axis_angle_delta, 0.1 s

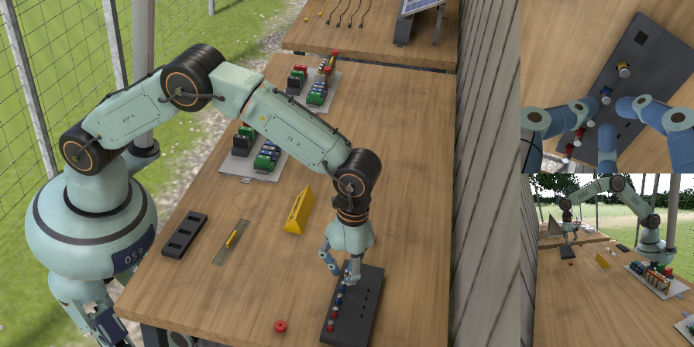R 579 94 76, 1 0 -100, 96 28 1, 19, tips 0 -18 147, 15 9 146, -15 9 146. Base. Camera 895 -664 935, -46 65 -60, 82 57 0

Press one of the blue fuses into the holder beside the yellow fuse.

position: 0.0 0.0 0.0; gripper: 1.9; index: 0.0 0.0 0.0; middle: 0.0 0.0 0.0
base: 0.0 0.0 0.0
